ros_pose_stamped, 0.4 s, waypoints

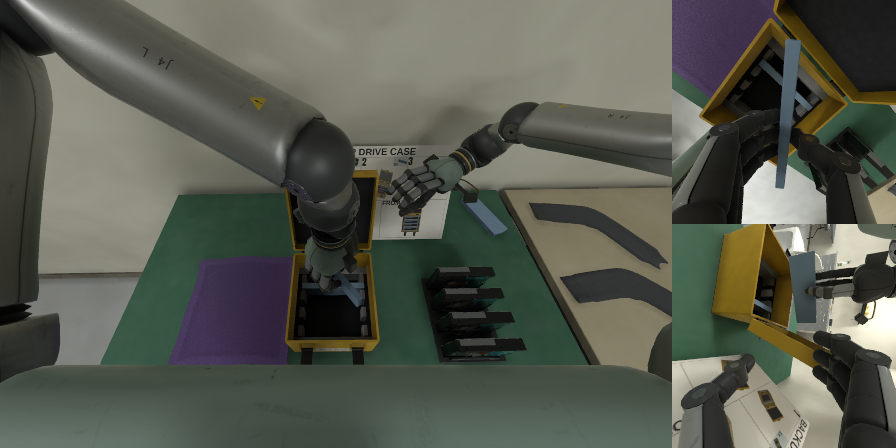R 496 -158 1056, -40 80 -44, -22 39 90, 67, tips 0 -43 145, 23 41 146, 0 41 147, -23 41 147. L 335 1 1037, 4 -3 -100, 63 -78 5, 8, tips 0 14 144, 23 -12 146, 0 -12 146, -23 -12 146. Base. Head 0 55. Camera 128 -2 1504, 57 0 -82, 0 -100 0
right_pose: {position: {x: 0.4962, y: -0.1582, z: 1.0562}, orientation: {x: 0.204, y: -0.824, z: -0.515, w: 0.116}}
right_gripper: {position: 0.0669}
right_thumb: {thumb_x: 0.0000, thumb_y: -0.0433, thumb_z: 0.1449}
right_index: {index_x: 0.0230, index_y: 0.0412, index_z: 0.1463}
right_middle: {middle_x: 0.0000, middle_y: 0.0413, middle_z: 0.1467}
right_ring: {ring_x: -0.0230, ring_y: 0.0413, ring_z: 0.1467}
left_pose: {position: {x: 0.3355, y: 0.0007, z: 1.0373}, orientation: {x: 0.943, y: 0.332, z: 0.016, w: 0.021}}
left_gripper: {position: 0.0078}
left_thumb: {thumb_x: 0.0000, thumb_y: 0.0138, thumb_z: 0.1436}
left_index: {index_x: 0.0230, index_y: -0.0118, index_z: 0.1456}
left_middle: {middle_x: 0.0000, middle_y: -0.0117, middle_z: 0.1455}
left_ring: {ring_x: -0.0230, ring_y: -0.0118, ring_z: 0.1456}
base: {forward: 0.0000, left: 0.0000, turn_left: 0.000}
head: {pan: 0.000, tilt: 0.960}

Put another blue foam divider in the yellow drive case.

right_pose: {position: {x: 0.5046, y: -0.1632, z: 1.0574}, orientation: {x: 0.227, y: -0.829, z: -0.496, w: 0.129}}
right_gripper: {position: 0.0666}
right_index: {index_x: 0.0230, index_y: 0.0411, index_z: 0.1463}
right_middle: {middle_x: 0.0000, middle_y: 0.0415, middle_z: 0.1467}
right_ring: {ring_x: -0.0230, ring_y: 0.0417, ring_z: 0.1467}
left_pose: {position: {x: 0.3257, y: 0.0054, z: 1.0234}, orientation: {x: 0.818, y: 0.574, z: 0.026, w: -0.011}}
left_gripper: {position: 0.0000}
left_thumb: {thumb_x: 0.0000, thumb_y: 0.0049, thumb_z: 0.1401}
left_index: {index_x: 0.0230, index_y: -0.0075, index_z: 0.1441}
left_middle: {middle_x: 0.0000, middle_y: -0.0065, middle_z: 0.1437}
left_ring: {ring_x: -0.0230, ring_y: -0.0066, ring_z: 0.1438}
